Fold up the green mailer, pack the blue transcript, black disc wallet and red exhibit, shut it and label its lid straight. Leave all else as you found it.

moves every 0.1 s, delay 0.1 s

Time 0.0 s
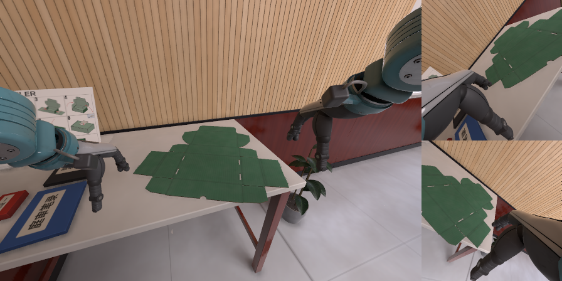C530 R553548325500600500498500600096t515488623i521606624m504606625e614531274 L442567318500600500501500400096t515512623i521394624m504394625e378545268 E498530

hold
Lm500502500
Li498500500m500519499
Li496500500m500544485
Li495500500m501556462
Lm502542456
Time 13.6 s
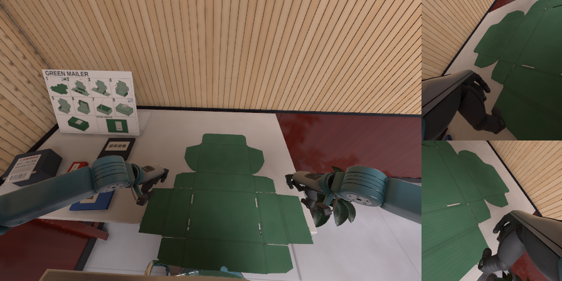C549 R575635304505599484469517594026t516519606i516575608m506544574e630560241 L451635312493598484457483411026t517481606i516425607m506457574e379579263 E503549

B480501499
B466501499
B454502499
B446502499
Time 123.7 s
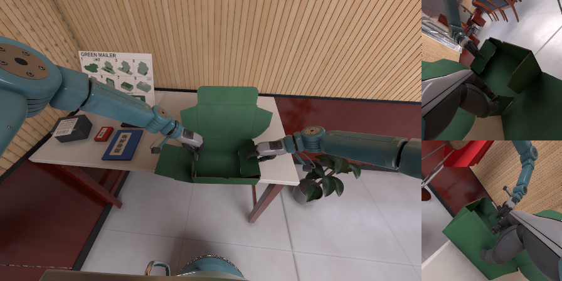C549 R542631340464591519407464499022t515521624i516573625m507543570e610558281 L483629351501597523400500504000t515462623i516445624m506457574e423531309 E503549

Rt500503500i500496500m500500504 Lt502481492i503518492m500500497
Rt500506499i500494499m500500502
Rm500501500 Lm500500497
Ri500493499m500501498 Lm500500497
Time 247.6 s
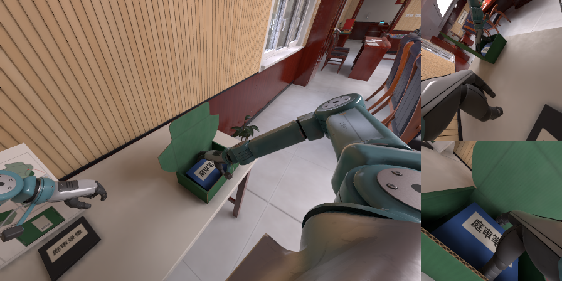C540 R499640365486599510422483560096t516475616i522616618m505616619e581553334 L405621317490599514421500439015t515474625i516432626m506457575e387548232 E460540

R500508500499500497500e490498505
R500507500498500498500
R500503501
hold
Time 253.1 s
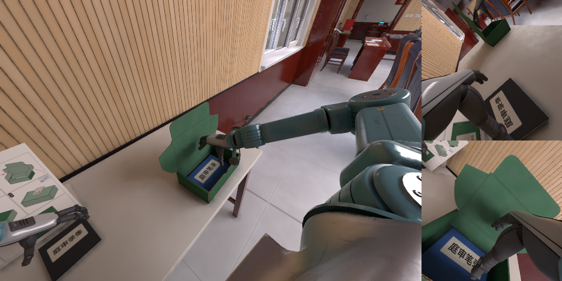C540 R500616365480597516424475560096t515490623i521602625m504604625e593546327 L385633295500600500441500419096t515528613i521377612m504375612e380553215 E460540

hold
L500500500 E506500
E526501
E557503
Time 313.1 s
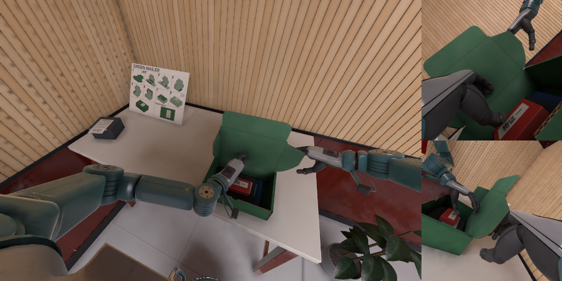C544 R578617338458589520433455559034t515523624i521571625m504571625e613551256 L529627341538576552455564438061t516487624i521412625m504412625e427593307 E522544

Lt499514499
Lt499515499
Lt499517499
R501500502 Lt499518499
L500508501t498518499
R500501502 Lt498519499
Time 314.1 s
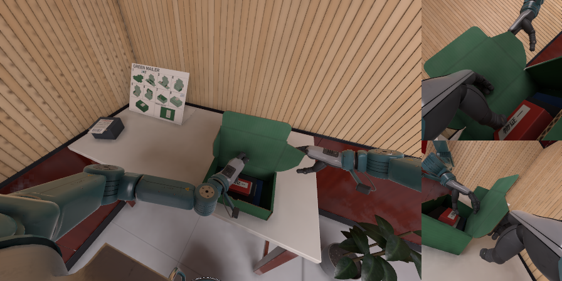C544 R578617338458589520433455559034t515523624i521571625m504571625e612551256 L529626341539576552455565438064t515491624i521412625m504412625e427593308 E522544

R496500476502499498500
R491501475504498495500 Lt499519498m499498501
R483500478505496493500 Lt500518498
R477500482506496491500 L498510501499500501500t500517497m499497501
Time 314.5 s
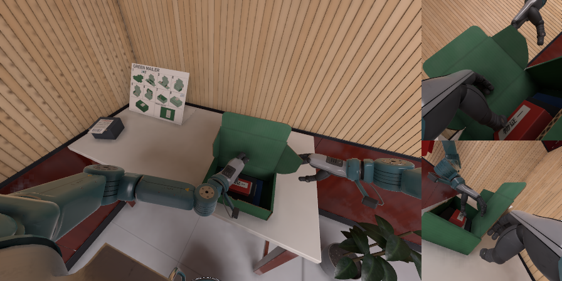C544 R575617328462590523430456557034t515523624i521572625m504571625e618547248 L529626341539576553456565439064t515491624i521412625m504413625e427593307 E522544

R473499488507496490500
R471499495507496490500 Lt501518497m500497500
R472499503508496490500i501501501 Lt501517497
R472500509508497489500
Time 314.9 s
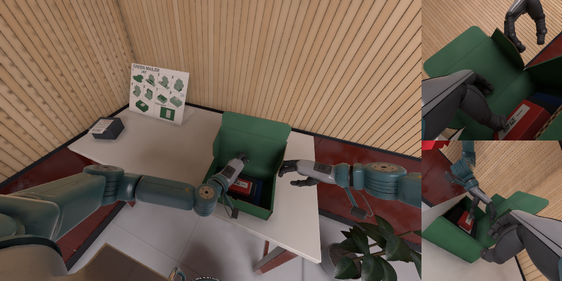C544 R565616325474592530422462549033t515523624i521571625m504570625e620544245 L529627341539576553455565439064t515491623i521412625m504412626e427594307 E522544

R474500515507497490500 Lt501516498
R479500520504498494500i499500500m500502501
R486500525 Lm499499500
R493500527m500503501 Lm500501500
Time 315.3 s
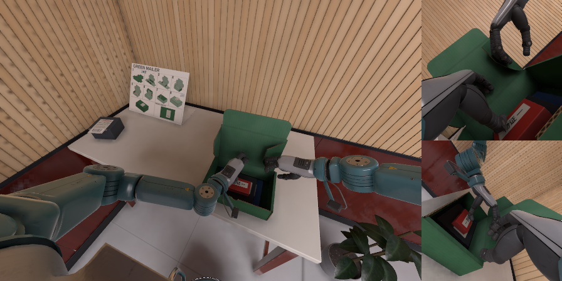C544 R555616331483591537416467543033t515522624i521571626m504570625e616542252 L529627341538576552455565438066t516491622i521412625m504410626e427593307 E522544

R497500522
R499500511 Lt499516499
Rm499503501
hold
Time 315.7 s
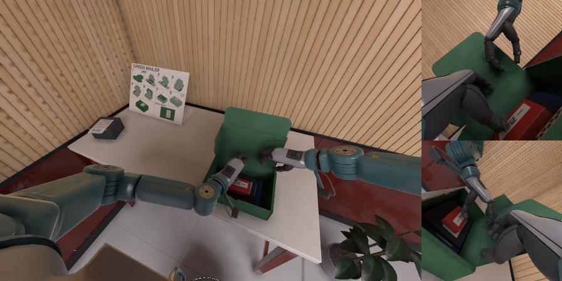C544 R554616338483592537416467543033t515522624i521571626m505570625e611542258 L529627341538576552455565438065t516492622i521412625m504411626e427593307 E522544

R500501496
R497501485m499503501
R495500475
R495500472499500501500
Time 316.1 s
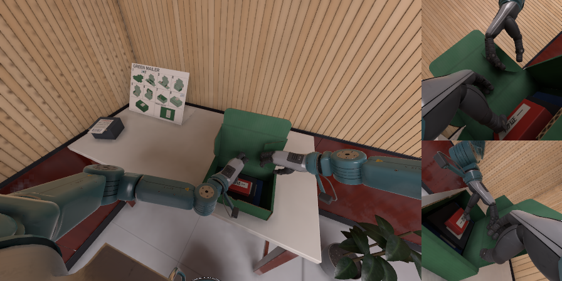C544 R553616334483591537416467543035t515522624i521571626m504573626e612542256 L529627341539576552455565438065t516492622i521412625m504411626e427593307 E522544

R496501473498500502500m500501500
R496501473498500502500 Lt499516498
R497501479m501499499
R499501490499500501500m501498499 Lt498515498
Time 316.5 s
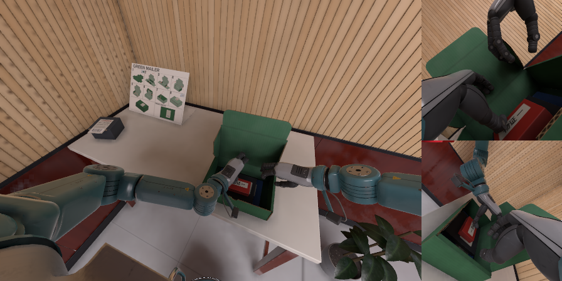C544 R551616321482592536417466544035t515522624i521571626m504573626e618541248 L529627341539576552455565438065t516492621i521412625m504411626e427593307 E522544

hold
Lm500501499
hold
hold
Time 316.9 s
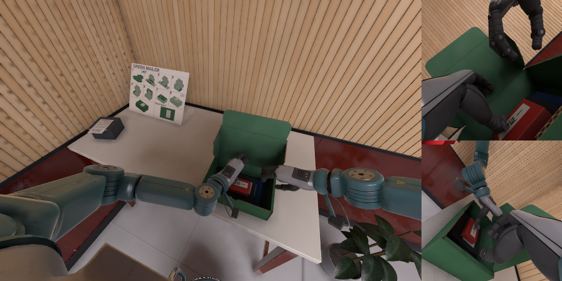C544 R551616320481592535417466545034t515522624i521571626m504572625e618542248 L529627341539576552455565438065t516492621i521412625m504412625e427593307 E522544

R500500501 Lm500499500
Rt500498500i500501499m500501500 Lt498514500i500502500m500501500
R510500493498499503500t500493500i500507499m500507500 L497497495499501502500t499501503i500508500m500507501
R523500483496497507500t500488500i500513500m500512500 L495483489497503505500t499494503i500513500m500512500
R529507482496494509500t500484500i500517500m500516500 L495476487496505508500t500492502i500513500m500512500e492482514
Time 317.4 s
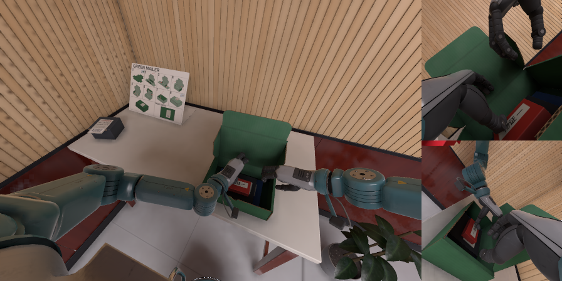C544 R552616319479592534417465544038t515520624i521573625m504574625e619542246 L528626340538577551454564438064t515493622i521414625m504414625e426593307 E522544

R529516487497492510500t500483500i500517500m500516500 L496478488494508510500i500512500m500512500
R524526494497491509500 L497484491493509511500t500493500i500505500m500510500
R517534499498492507500t500493500m500506500 L497486491492509512500t500491500i500505500m500505500
R508530500499494504500 L497487491492510513500t500490500i500504500m500503500
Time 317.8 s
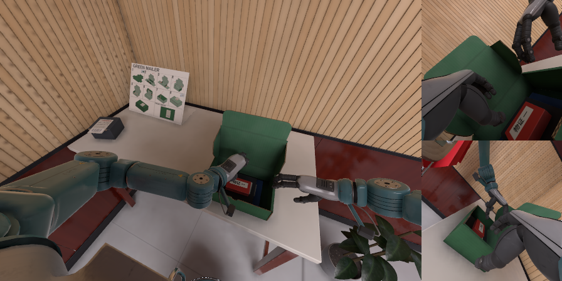C544 R563622313464589526418456537076t515502624i521593625m504592625e622550239 L526618335532585541440552439041t515485624i521429625m504429625e424585313 E522544

R502520500 L498488492491510513500t500499500i500502500
R500513501 L498488492491510513500t500501500
R499512500 L497489491491510513500t500496500i500501500m500501500
R500511500 L498490492491510513500t500493499i500504499m500502499
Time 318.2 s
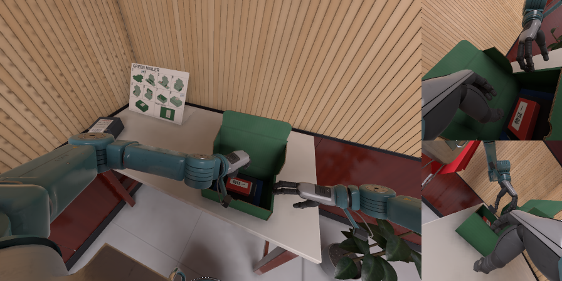C544 R565631313458588524419452533082t515499624i521596625m504596625e619558242 L524612330517595525422528445033t515480624i521432625m504432625e425571322 E522544

Ri501497501 L498490493491510513500t500499500i499500500m500501500e509472513
R499509500i501496501m500496501 L498490493491510514500t500499500i500499500
Ri501495501 L498490492491510514500t500494499i500503500m500502500
Ri500494501m499495501 L499490492491510513500t500498500i500500501m500499500
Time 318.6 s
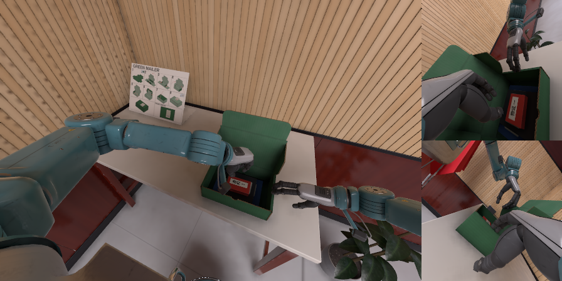C544 R565632313457587525419451533083t515499624i521598625m504597625e619559242 L523608326502599513412508454028t515476624i521433625m504433625e428563325 E522544

Ri500493502m499494501 L499490492491510513500i500499500
L499489492492510512500i500498500
Ri501493502m500494501 L499489493492508511500
Ri501492501m500494501 L499488495493505509500
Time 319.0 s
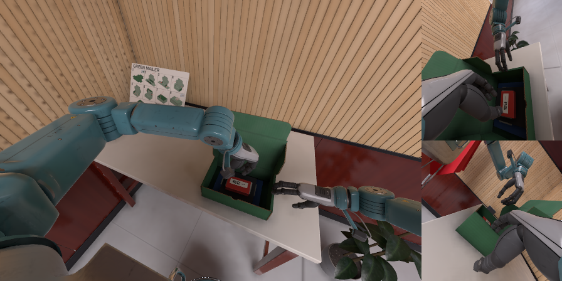C544 R565631313457587525420450532083t515499624i521597625m504597625e619559242 L521604322484599502406486468026t515473624i521433625m504432625e434555328 E522544

Rm500493501 L500486498495503506500
Ri501492501 L501485501498499502500
Ri500492501m500493501 L501484503499496499500
Ri500492501 L502482505501492496500
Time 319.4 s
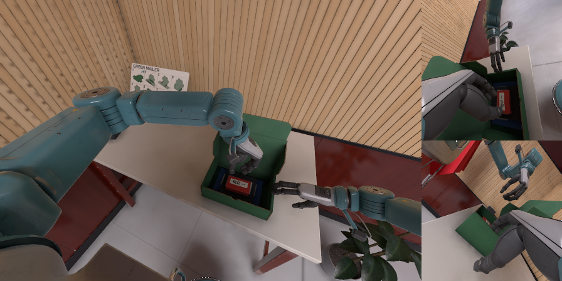C544 R565631313456586525420450532081t515499624i521596625m504596625e619559242 L521597320476597496407476473026t515474624i521433625m504432625e438550329 E522544

L503480508503489493500
Ri500492501 L503479509504487491500
Rm500493500 L503478510505486490500
Ri501491501 L503478511506486490500e492490500
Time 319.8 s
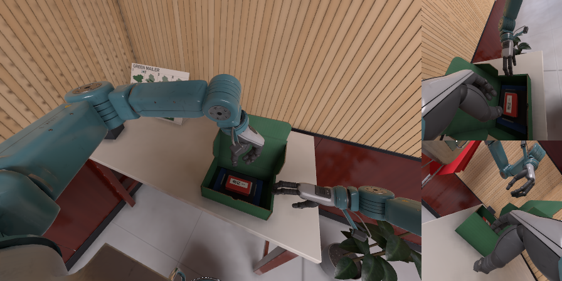C544 R565631313456586525420450532081t515499624i521595625m504595625e619559242 L522589323485599496410485459026t515474624i521433625m504432625e436548329 E522544

L504478511506486490500
L505479512505485491500
Rm500493501 L505480514505485492500
L507481516505485492500
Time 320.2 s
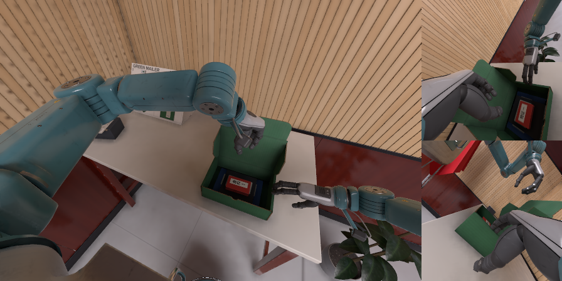C544 R565631313456586525420450532080t515499624i521594625m504595625e619559242 L525578328502600504422504438026t515474624i521433625m504432625e435543329 E522544

L508482518506484493500
Ri500492502 L509483520506483495500
L510484522505483496500
L511485524505484496500
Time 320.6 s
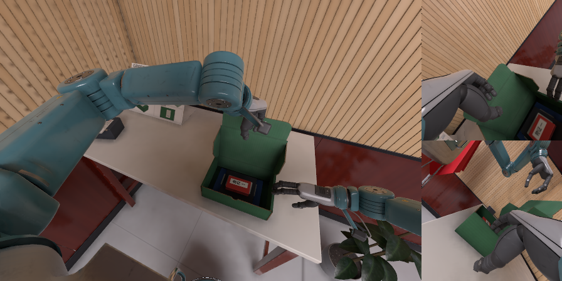C544 R565631313456586525420450532081t515499624i521595626m504595625e619559242 L528570336509599513440516422026t515474624i521433625m504432625e441541330 E522544

Ri500491501 L512487525505485496500
L513494528505486497500
L513500530504488498500e517497499
L509503522503493499500
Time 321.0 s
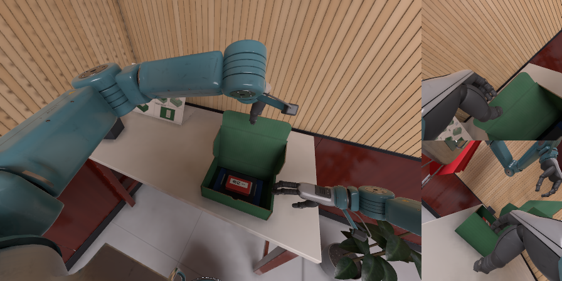C544 R565631313456586525420450532080t515499624i521594626m504594626e619559242 L533565346510597521458524412026t515474624i521433625m504432625e447539330 E522544

Rm500493500 L504502510
hold
hold
Ri501491500
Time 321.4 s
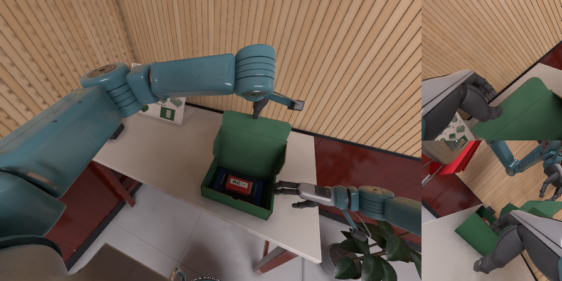C544 R565631313456586525420450532080t515499624i521594626m504594625e619559242 L535566352510596524463526411026t515474624i521433625m504432625e450539329 E522544

hold
L501503501
Ri500492501 L501509502t500496500i500502500m500501500
L502515503t500498500m500502500
L501518503t500496500i500502500
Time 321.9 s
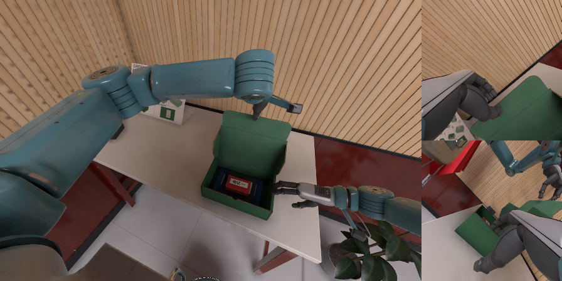C544 R565631314456586525420450532080t515499624i521594625m504594625e619559242 L536569352510596524463526411024t515472624i521434625m504433625e450540329 E522544

L501516501t500501500i500500501m500500501
L500509501t500501500i500500501m500501500
Li500501500
Rm499494500 L500501501i500501499
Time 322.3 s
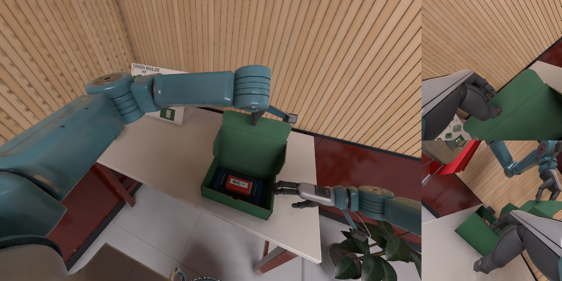C544 R565631314456586525420450532080t515499624i521594625m504594625e619559242 L536574353510596524463526411022t515472624i521435626m504434625e450543329 E522544

Lt500497500i500506499m500504500
Lt500496500m500505500
Lt500496500m500505500
Ri501492502 Lt500496500i500504500m500505500
Lt500496500i500504500m500505500
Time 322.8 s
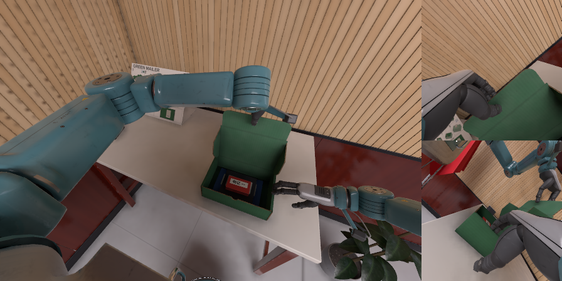C544 R565631313456586525420450532080t515499624i521594625m504594625e619559242 L536574353510596524463526411013t515468624i521440625m504439625e449543330 E522544

Lt500496500i500504500m500505500
Lt500496500i500505500m500505500
Rm500493500 Lt500496500i500504500m500505500
Rm500493501 Lt500496500i500505500m500505500
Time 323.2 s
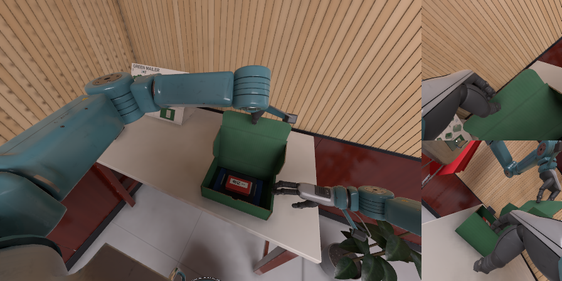C544 R565631313456586525420450532081t515499624i521595626m504595625e619559242 L536574353510596524463526411005t515464624i521445625m504445625e449543330 E522544

Lt499500500i500502500m500501500
Ri501491501 Lt500495498i500503498m500501498
Rm500493500 Lt501490496i499505497m500503498
L500501499502500499500t501487495i499507497m500504498
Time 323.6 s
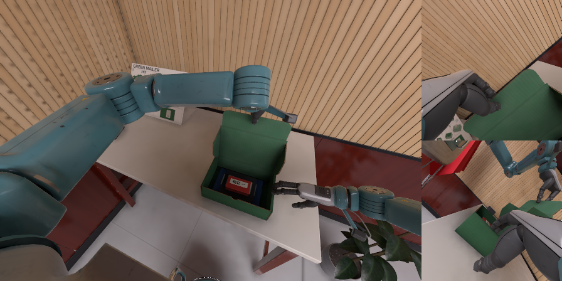C544 R565631313456586525420450532080t515499624i521595626m504594625e619559242 L536574353510596524463526411001t515463625i521448625m504447626e449543330 E522544

L497502493508500497500
Rm500494500 L495503487514500494500
Ri500491500 L494505486517500493500i500508497m500505498e494507500
L495507487517500494500t501490497
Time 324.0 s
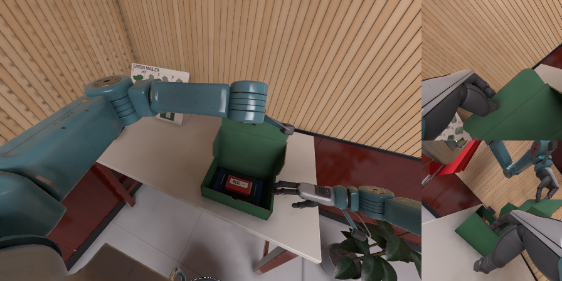C544 R565631314456586525420450532080t515499624i521594626m504594625e619559242 L535574350514592535465538414000t515461623i521447625m504447625e448545330 E522544

L496510488516500494500
L496514489516500494500
L496517490516500494500
Ri500492501 L497521492516500494500e505517497
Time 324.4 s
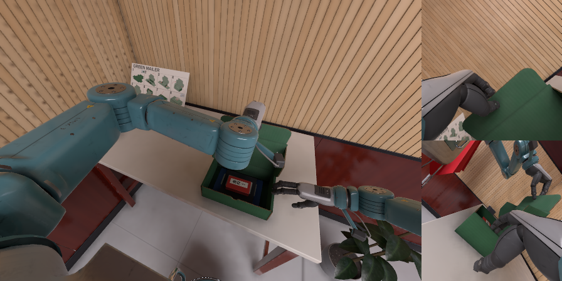C544 R565631314456586525420450532080t515499624i521594625m504594625e620559243 L533575345524578557471562427000t515460623i522446626m503446626e447549330 E522544

Rm501494501 L498524494516500494500t501494498i498510496m501507496e507518497
L498525495516500495500e509520496
Ri501492502 L499525497517499495500e509523495
L499524499517499494500e506528492
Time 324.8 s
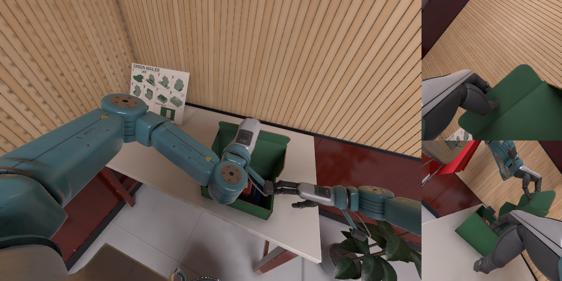C544 R565631314456586525420450533080t515499624i521594625m504594625e620559243 L531580342531559574478581445000t515458623i521445626m504445626e449556328 E522544

L500526501517500494500i499511496m501508496e503533490
L500526501514500496500t501496499i500507497m500506497e501532489
L500522499508500498500t500499500i500502500m500502500e500525491
L500518497t500501500i500499500m500499500e499518493
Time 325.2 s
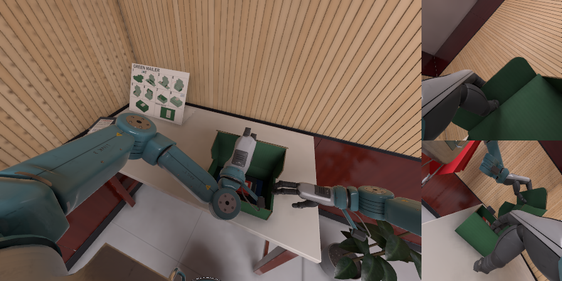C544 R565631314456586525420450533081t515499624i521595626m504595625e619559243 L531587341536536586487593466000t515458623i521445626m504445626e451568325 E522544

Ri500491501 L500515497t500502500i500499500e498515494
L500514498t500503500i500499499m500499499e498513494
L500515500t500504500i500499499m500499499e498513494
Ri500491501 L501515502t500509501i500495499m500494498e498512494
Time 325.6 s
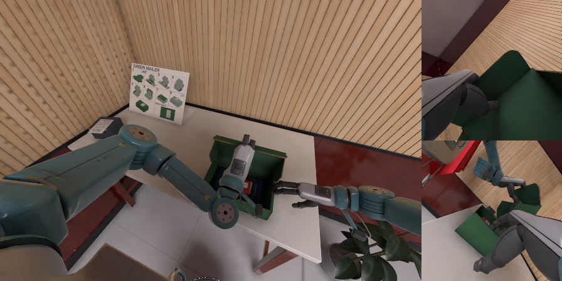C544 R565631314456586525420450533080t515499624i521594626m504594625e619559243 L531592338536534587488594468004t515460622i521440626m504441627e450576322 E522544

L502515505t500512502i500495499e497512494
L502514507t501512502m500494499e497511494
L502515508t500504501e498511494
L503515509t500499501i500504499m500501499e498509495
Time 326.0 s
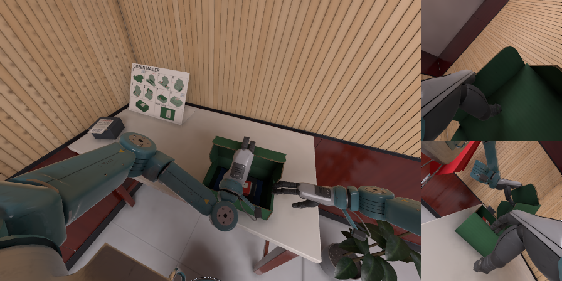C544 R565631314456586525420450533080t515499624i521594626m504594625e620559243 L531595339536534587488594468023t515470624i521431626m504433626e449579320 E522544

L502514507t500497500i499508498m501504498
Ri501491500m500494500 Li499512498m501507498
Li499515498m501509498
Li500517497m500510498
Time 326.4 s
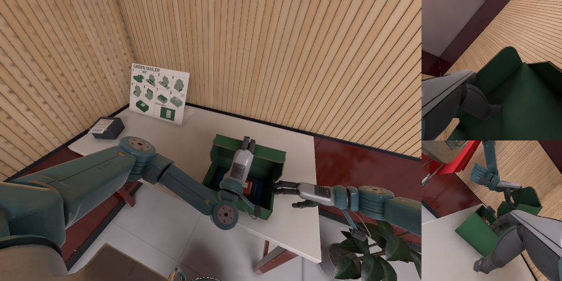C544 R565631314457587525420450533080t515499624i521594625m504594625e620559243 L532596340537532587489595469027t515470624i521426626m504429626e448581319 E522544

Li500519496m500511497
Ri501492501 Li499520496m500512497
Li499521495m500512496
L501512505i499521495m500512496
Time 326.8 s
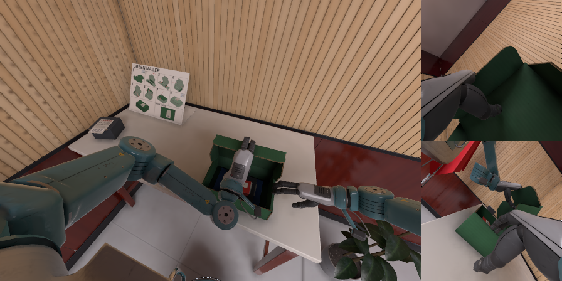C544 R565631314457587525420450533080t515499624i521594625m504594625e620559243 L532596340537532587489595470023t515469624i521429626m504433626e448581319 E522544

Li499521494
Li499522494m501511496
Ri501492502 Li499522493m501511496
Li499522493
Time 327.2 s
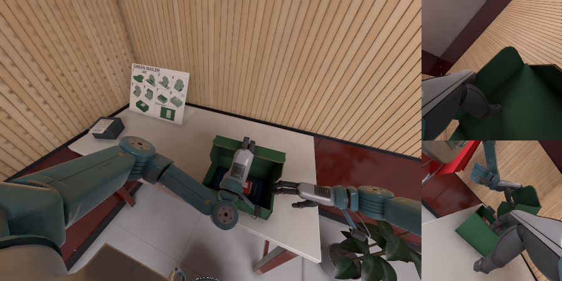C544 R565631314457587525420450533080t515499624i521594625m504594625e620559243 L532595340537532587490595470019t515469624i521434626m504436626e448581320 E522544

Lm500510496
Li499521493
Li499521493
Lm500508496
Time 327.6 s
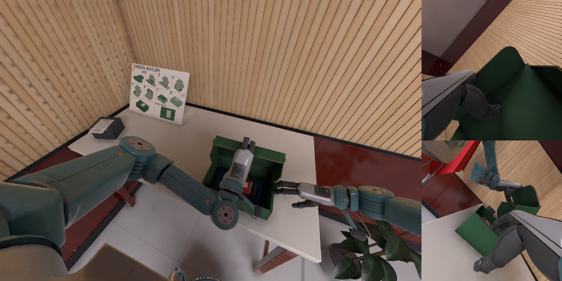C544 R565631314457587525420450533080t515499624i521595626m504595625e620559243 L532595340537532587490595470018t515469624i522435626m504438625e448581320 E522544

hold
hold
L502508506t500506500i498515493m501502496e497505497
Ri501491501 L501501506497499504500m501500496e493506497
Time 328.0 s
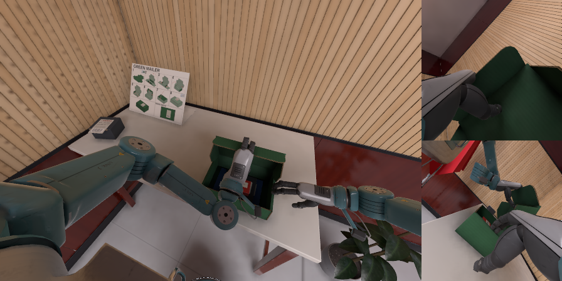C544 R565631314457587525420450533080t515499624i521595626m504595625e620559243 L532595340537532587489595470017t515470624i521437625m504439625e448581319 E522544

L500495504492499505500i499512494m501499497
L498490502486499507500i500509496m500498499
L497486500484500508500i500505498m500496501
L497483498484500507500i499500500m499495503
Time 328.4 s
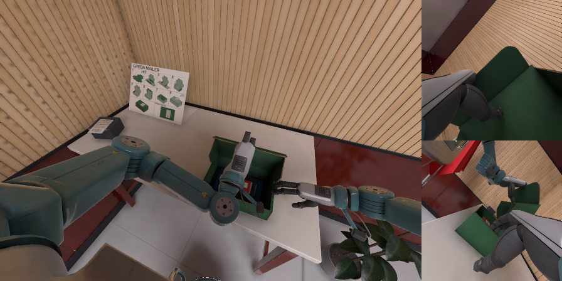C544 R565631313456586525420450532080t515499624i521595626m504595625e619559242 L531591339533547582483588457019t515475624i520446621m505437622e445580319 E522544

L498482496484500506500i500495502m499496503
L499481497484500507500i500493502e503485507
L501480501484500507500i501492502m500499501e505482508
L502479505484500506500i501492502e506483507
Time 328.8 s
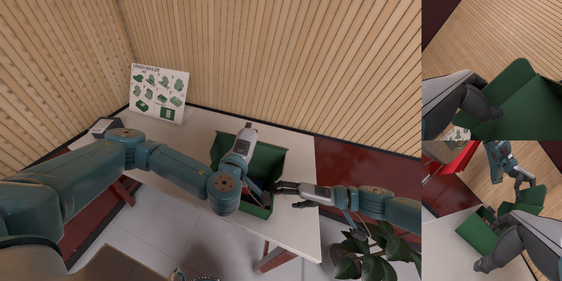C544 R565631314456586525420450532080t515499624i521594626m504594625e619559242 L529584337528568568474574437024t515475624i520440623m504432625e444575322 E522544

L504480509485500506500i501493502e507483507
Ri500491500 L505482511486500506500
L504489508491500504500
hold
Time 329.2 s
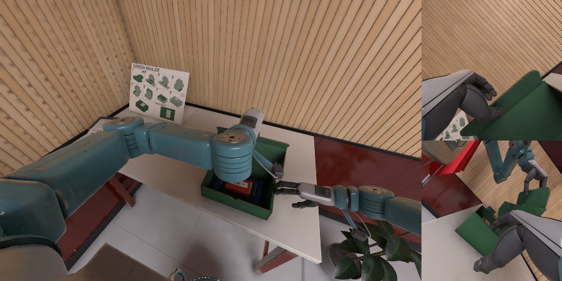C544 R565631313456586525420450532080t515499624i521594625m504594625e619559242 L531576340521583551468555423028t515475624i521432625m504432625e448567325 E522544

Ri500491501
Rm500494501 L500501501
Lt500496500i500502500m500503500
L499502497501500499500t500494500i500504500m500505500
L497503494502500499500m500505500
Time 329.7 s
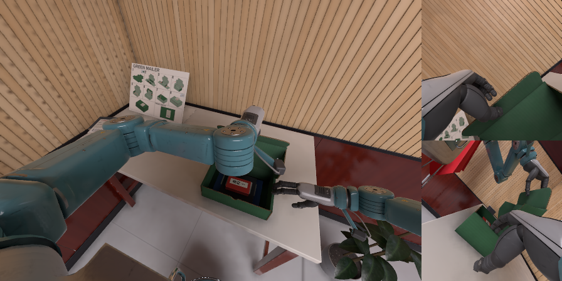C544 R565631314456586525420450532080t515499624i521594625m504595625e619559242 L531576340521583552469556423023t515472624i521434625m504434625e447567325 E522544

Ri500491502 L497503493502500499500t500499500i500501500m500501500
L497503493502500499500t501493498i500504499m500503499
L499503496502500499500t500499500i500501500m500501500
L500502499t500495499i500502500m500502500
